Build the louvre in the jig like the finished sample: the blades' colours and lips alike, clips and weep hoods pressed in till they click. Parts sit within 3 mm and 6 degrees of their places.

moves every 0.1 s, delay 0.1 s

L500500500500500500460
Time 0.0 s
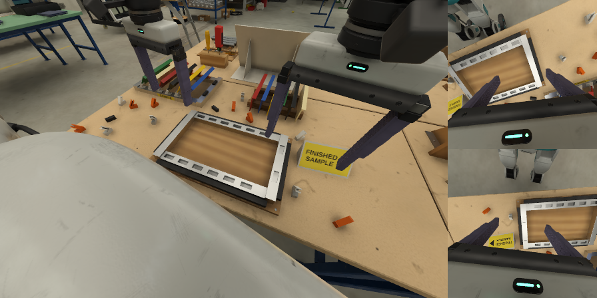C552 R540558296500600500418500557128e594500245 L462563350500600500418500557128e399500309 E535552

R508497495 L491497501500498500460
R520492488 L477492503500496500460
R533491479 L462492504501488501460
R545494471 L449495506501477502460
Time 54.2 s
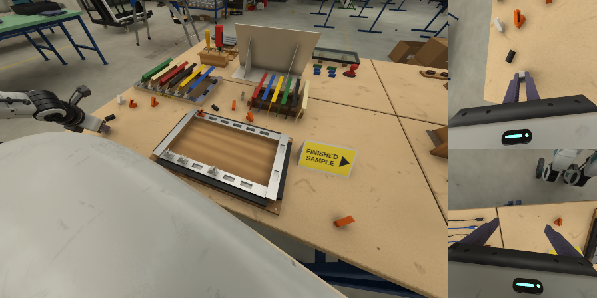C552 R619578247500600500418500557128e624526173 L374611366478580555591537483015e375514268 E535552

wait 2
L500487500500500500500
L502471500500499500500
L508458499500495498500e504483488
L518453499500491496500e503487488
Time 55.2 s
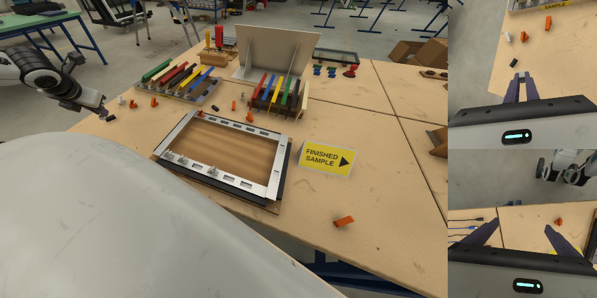C552 R619579247500600500418500557128e624526174 L388590365473582551595530501015e377508267 E535552

L559499499503481493500e504526549
L559497502505480494500e509531557
L560494507508480493500e514538560
L561490511513481491500
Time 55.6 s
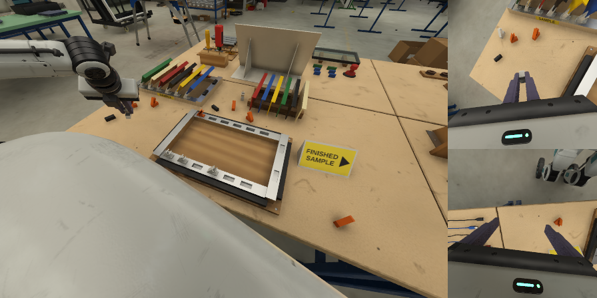C552 R619578247500600500418500557128e624526173 L414587364468583545593520530015e378517287 E535552

L563489509516481488500
L563490503516481486500
L554493497513485487500
L544496494510488487500
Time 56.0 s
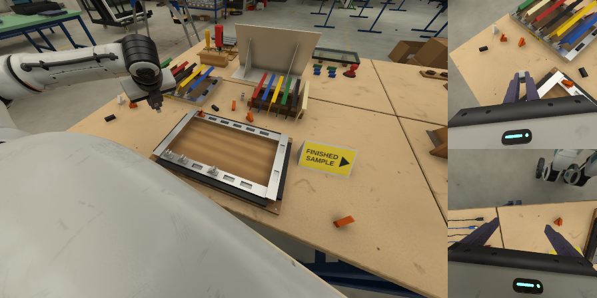C552 R619578247500600500418500557128e624526173 L442583367468578553582495557015e391537312 E535552

L539498492509490487500e528514522
L536500489506491489500e524499520
L530503484501492491500e521486517
L526507479498493493500e521481516
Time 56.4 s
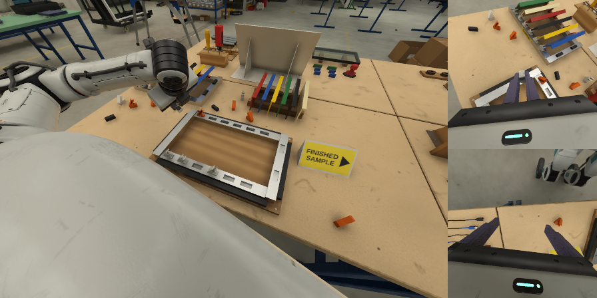C552 R619579247500600500418500557128e624526173 L460582364473576559568473568015e404543323 E535552

L524508477497493493500e520484514
Re500500500 L523509470494491495500e526481515
Re500501500 L521512456490490498500e534476517
L516513445487488501500e540477515
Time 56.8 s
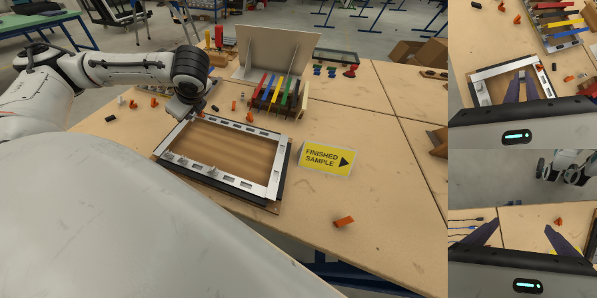C552 R619579247500600500418500557128e624527173 L471586353474581552557470576015e414536330 E535552

L509513436483487506500e541480514
L504514434482488509500e545478510
L507520445486491508500e544481507
L509525461492493506500e540485504
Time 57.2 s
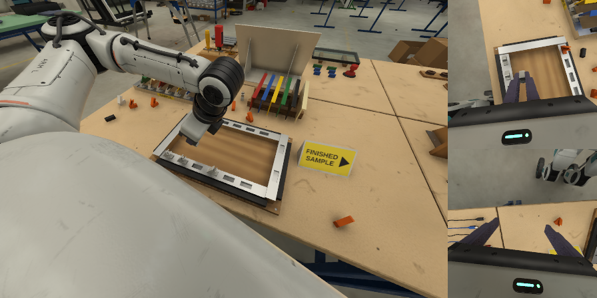C552 R619578247500600500418500557128e624527174 L475591327460587528544491589015e433525336 E535552

L507525480e528490501
L503521493e512496500
L500511499499500499500e501498500
Le499500500
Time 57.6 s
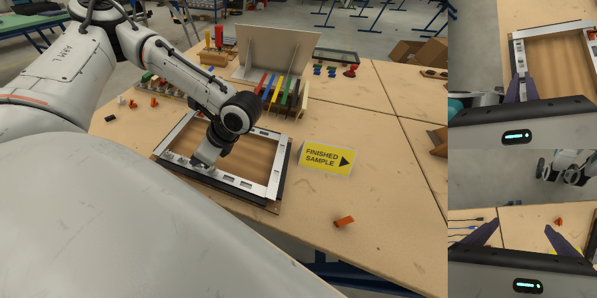C552 R619579247500600500418500557128e623527174 L478601317453586520538500592015e446521337 E535552

hold
hold
hold
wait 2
L502502500
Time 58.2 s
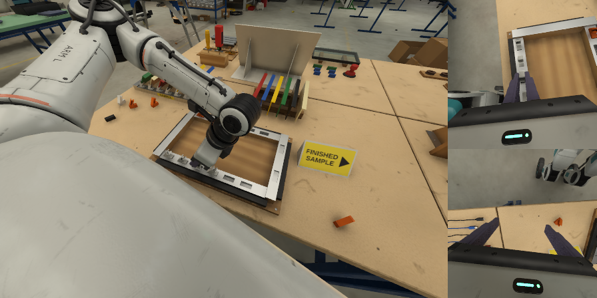C552 R619579247500600500418500557128e624527173 L478602317454587519538500592015e446521337 E535552

L503503499501499499500
L502504499
L500506500
L499507500
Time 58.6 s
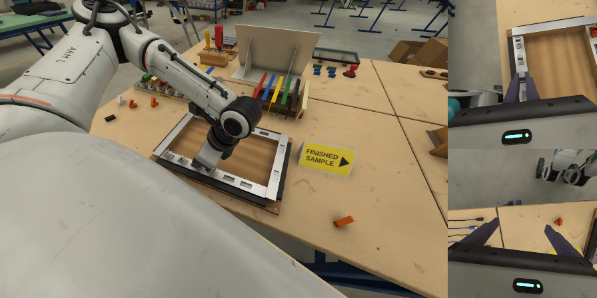C552 R619579247500600500418500557128e624527173 L479603316454587520538499593015e447522337 E535552

L500507500
L501508500
L500509500
L500510500
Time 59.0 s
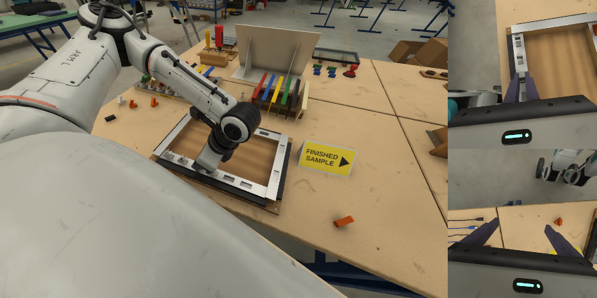C552 R619579247500600500418500557128e624527174 L479606317454586520538499593015e447523338 E535552

L500512500
L500512500
L500511500
L500507500
L500502500
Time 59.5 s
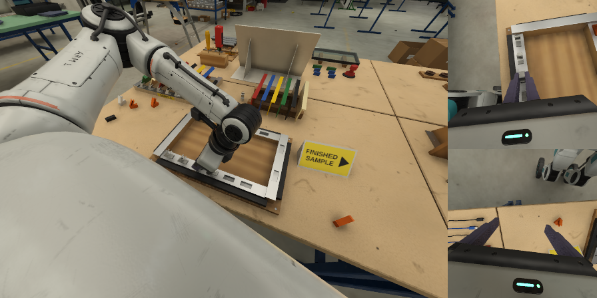C552 R619579247500600500418500557128e624527174 L479606317453586520538498593015e448524338 E535552

L500499500
L500497500
hold
hold
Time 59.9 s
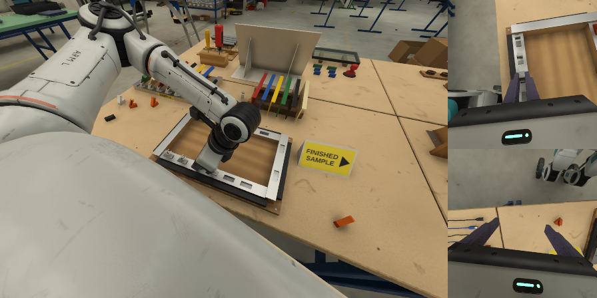C552 R619579247500600500418500557128e624527173 L478606316454587520538499593015e447523338 E535552

hold
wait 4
L501500500
L500502500501500500514
hold
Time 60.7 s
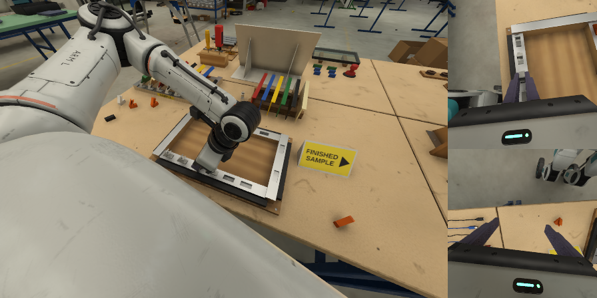C552 R619579247500600500418500557128e624527173 L479606316454587519538499593015e447524338 E535552

L500501500
hold
L500501500500500500500
hold
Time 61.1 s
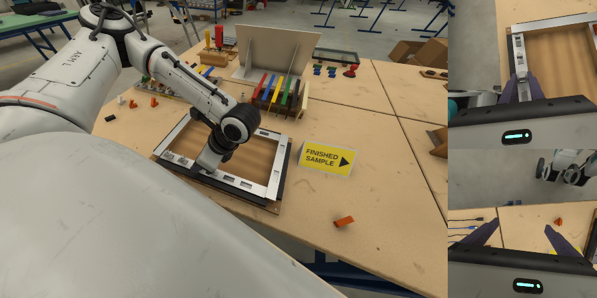C552 R619579247500600500418500557128e624527173 L479606316454586520537499593029e448524338 E535552

hold
hold
L500488500
L500476500e495483497
L500468500499500498500e491471493
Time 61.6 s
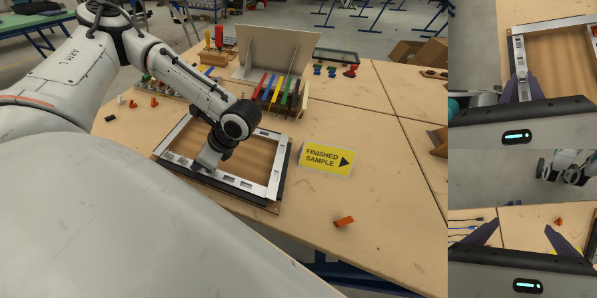C552 R619579247500600500418500557128e624527173 L479603316454587520538499593029e447523337 E535552

L501463500498500495500e481470491
L501456505495500490500e458478489
L501453513493500485500e441490486
L498461528492499482500e435506483
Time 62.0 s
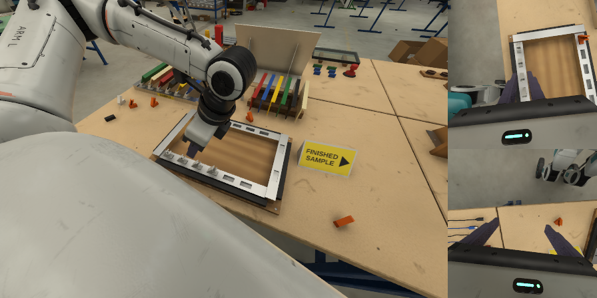C552 R619578247500600500418500557128e623527174 L479585318465592515538499593029e436511334 E535552

L496475542491499482500e439518482
L494490550492500482500e451524482
L493500550494500484500e463522484
L493507541496500489500
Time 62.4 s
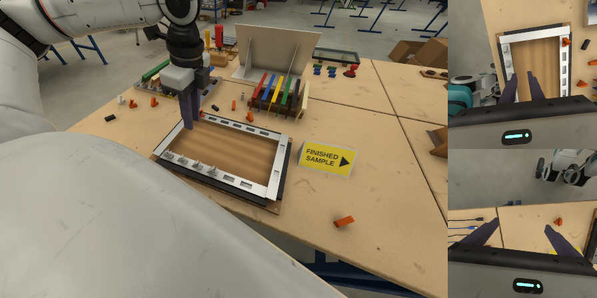C552 R619578247500600500418500557128e624527173 L477576336492600503537500593029e411517326 E535552

L495509528498500495500
L497507515500500498500
hold
L500501501
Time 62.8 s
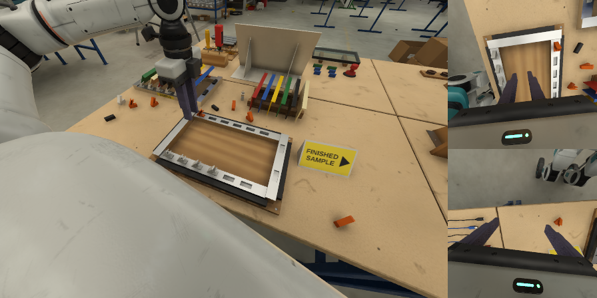C552 R619578247500600500418500557128e623527173 L475578346500600499537501593029e405522323 E535552

hold
hold
hold
B500500501
B500500505
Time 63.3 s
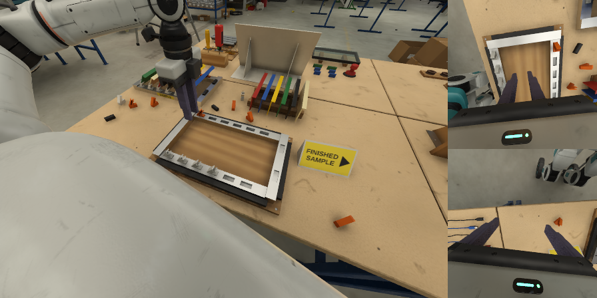C552 R619578247500600500418500557128e624527174 L475578346500600500537500593029e405522323 E535552

B500500512
B500500518
B500500524
R500500501 L499500500 B500500530
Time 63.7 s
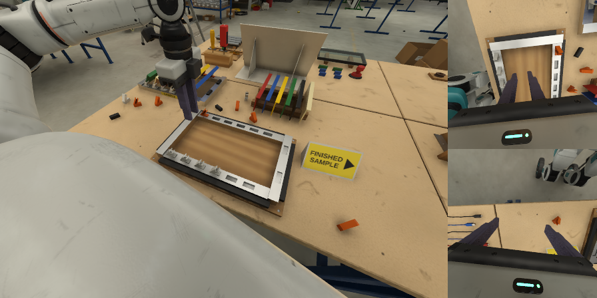C552 R619578247500600500418500557128e624527174 L475578346500600500537500593029e405522323 E535552

B500500536
B500500541
B500500546
B500500551
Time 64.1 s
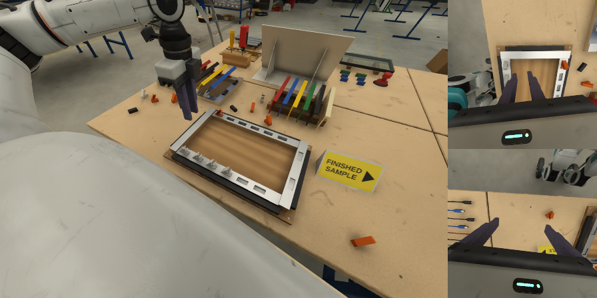C552 R619578247500600500418500557128e624527174 L475578346500600500537500593029e404522323 E535552

B500500556
R499500501 L499500500 B500500560
B500500564
B500500568
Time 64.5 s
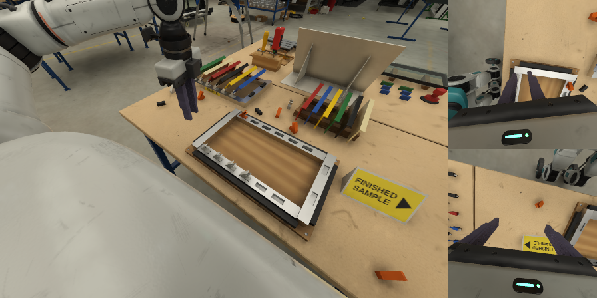C552 R619578247500600500418500557128e624527174 L475578346500600500537500593029e404522323 E535552

B500500572
B500500575
B500500577
B500500579
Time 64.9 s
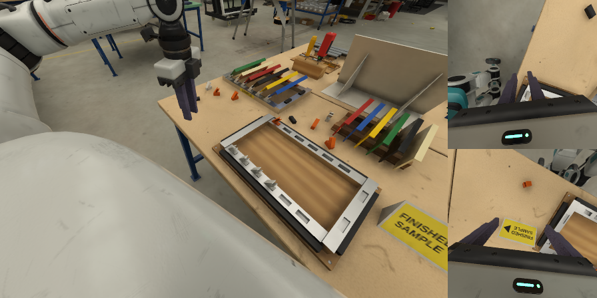C552 R619578247500600500418500557128e624526174 L475578346500600500537500593029e404522323 E535552

B500500582
B500500583
L499500500 B500500584
B500500584
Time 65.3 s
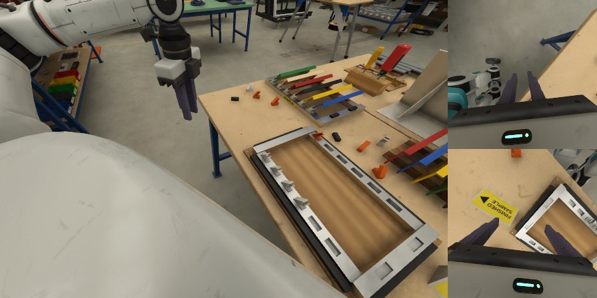C552 R619578247500600500418500557128e624526174 L475578346500600500537500593029e404522323 E535552

B500500584
B500500583
B500500583
B500500582
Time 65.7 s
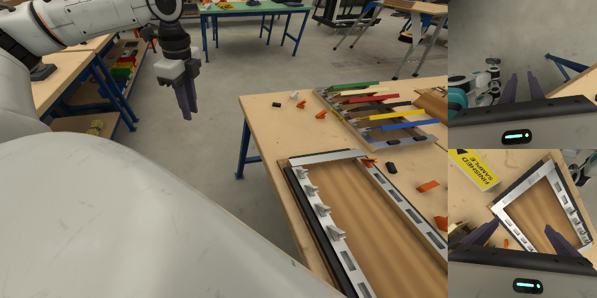C552 R619578247500600500418500557128e624526174 L475578346501600500537500593029e404522323 E535552

B500500580
B500500577
B500500575
B500500572
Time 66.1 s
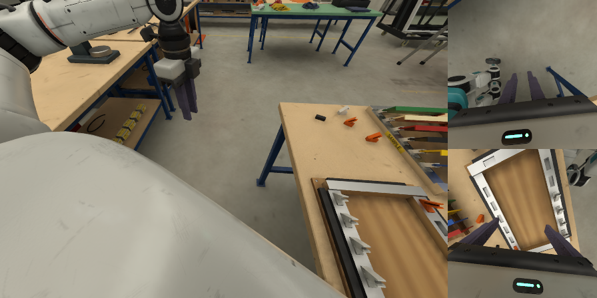C552 R619578247500600500418500557128e624526174 L475578346501600500537500593029e404522323 E535552

B500500569
B500500565
L501500500 B500500560
B500500556
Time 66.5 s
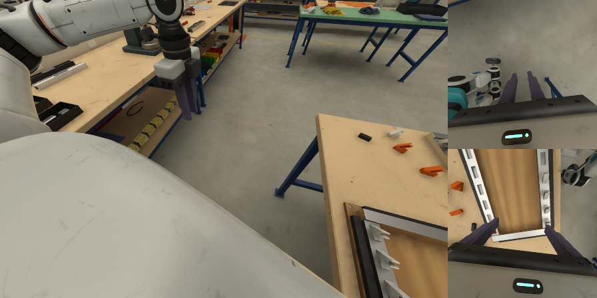C552 R619578247500600500418500557128e624526174 L475578346501600500537500593029e404522323 E535552

B500500552
B500500547
B500500541
R501500499 B500500535
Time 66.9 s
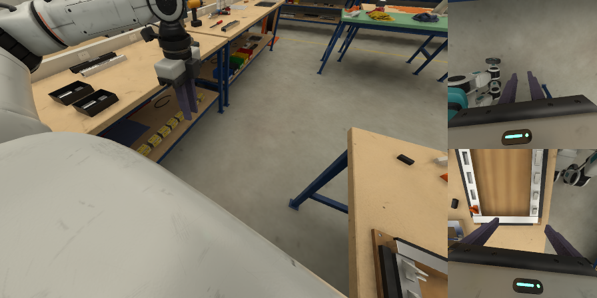C552 R619578247500600500418500557128e624526174 L475578346500600500537500593029e404522323 E535552

B500500530
L501500500 B500500524
B500500518
B500500512
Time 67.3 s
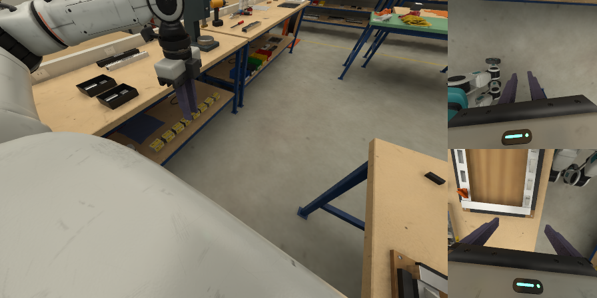C552 R619578247500600500418500557128e624527174 L475578346500600500537500593029e404522323 E535552

R500500499 L501500500 B500500507
hold
hold
hold
E492499
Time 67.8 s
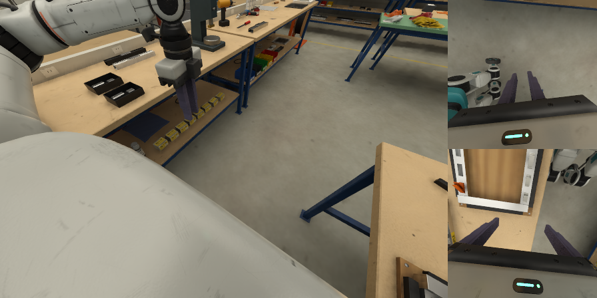C552 R619578247500600500418500557128e624527174 L475578346500600500537500593029e405522323 E535552

E470496
E439492
E407488
E380485
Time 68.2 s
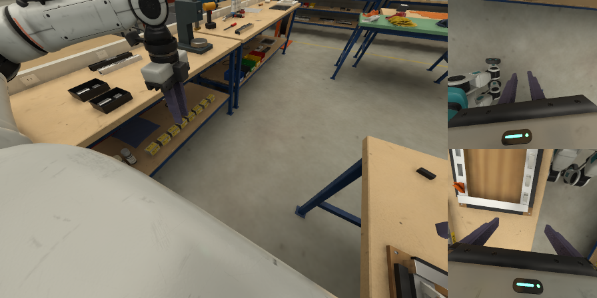C551 R617578259500600500412500548128e629527187 L463579343500600500527500596029e395522312 E529551

E361483
E353482
E357482
E373483
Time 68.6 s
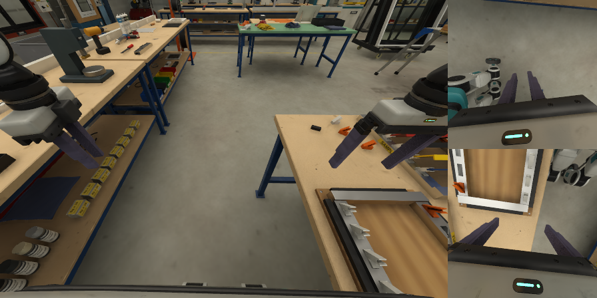C547 R584580315500600500400500494128e633528261 L409580304500600500471500596029e368524241 E496547

E399487
E432491
hold
hold
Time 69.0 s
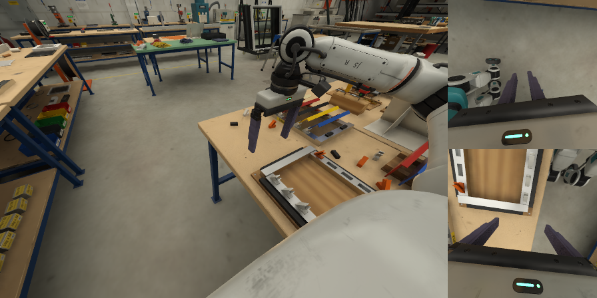C543 R534581343500600500415500448128e603530317 L385581251500600500430500571029e378525177 E469543

hold
hold
hold
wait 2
B502500500
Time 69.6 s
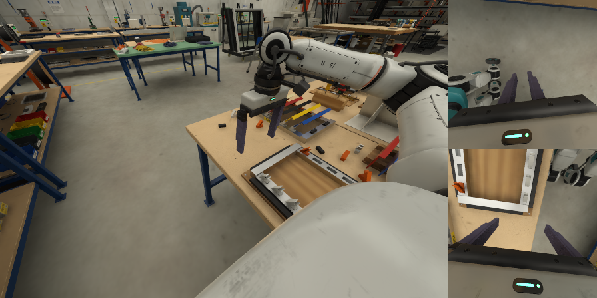C543 R528581344500600500418500443128e598530322 L384582245500600500426500567029e381525170 E466543

B509500499
B519500498
B530500496
B539500495
